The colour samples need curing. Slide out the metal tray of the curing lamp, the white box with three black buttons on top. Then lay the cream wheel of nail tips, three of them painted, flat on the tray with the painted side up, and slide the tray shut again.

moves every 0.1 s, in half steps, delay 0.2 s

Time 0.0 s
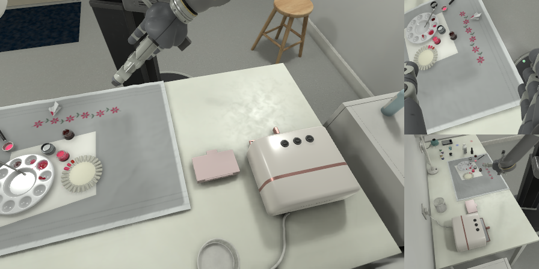C559 R451599365426567490510526596152t500408676i530590678m500590678r470590678e490480438

hold
Ri500503499r500503499
Ri500513494r500513494
Ri500520490r500520490
Ri500528482r500528482
Ri500522485r500522485
Ri500515489r500515489
Ri500507494r500507494
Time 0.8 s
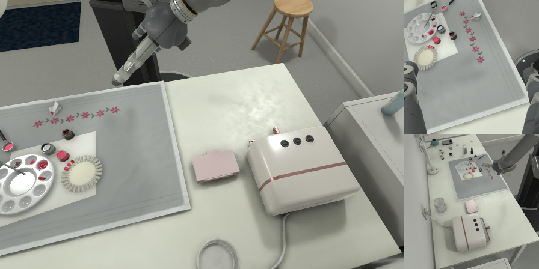C559 R451599365426567490510526596152t500407676i530614666m500590678r470614666e490480438

hold
Rt500501500m500499500
R506500499493504499500t500509500m500491500
R517500499483510497500t500512500m500488500
R528502498469518495500t500511500m500489500
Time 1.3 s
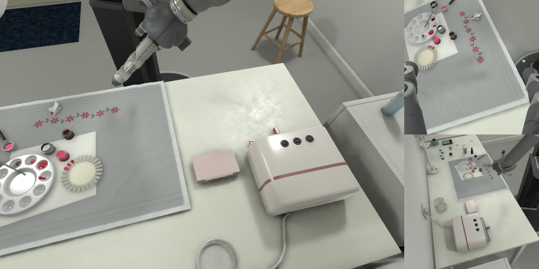C559 R451599365426567490510526596152t500408676i530621660m500589678r470621660e490480438

R538502496456526492500t500509499m500490499
R548502493448530487500t500508499m500489499
R554502493441534483500t500507499m500489499
R554502493440538479500t500506500m500488500
R556502492440538475500t500507500m500487500
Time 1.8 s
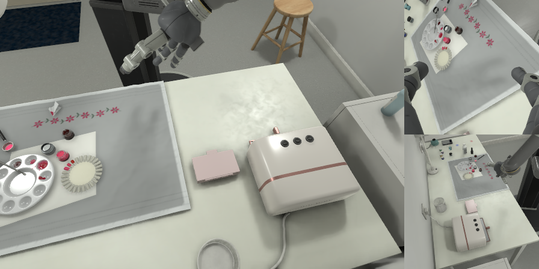C559 R461600364429567480534558574122t500424676i530621661m500570678r470621661e493480442

R557502494443538471500t500508500m500487500
R557502494445538471500t500509500m500487500
R556504492444538469500t500509500m500488500
R556504492446540465500t500509500m500488500
R555502495449540462500t500509500m500488500
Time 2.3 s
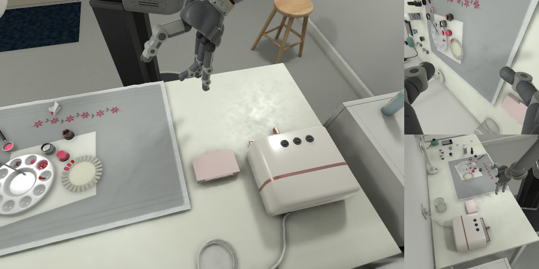C559 R477601361436569466568571516094t500434676i530621661m500551678r470621661e497481447

R555502495451540461500t500510500m500488500
R556502492452540458500t500510500m500488500
R556502492454540457500t500510500m500488500
R554502493458542456500t500511500m500488500
R556502492460544452500t500512500m500495500
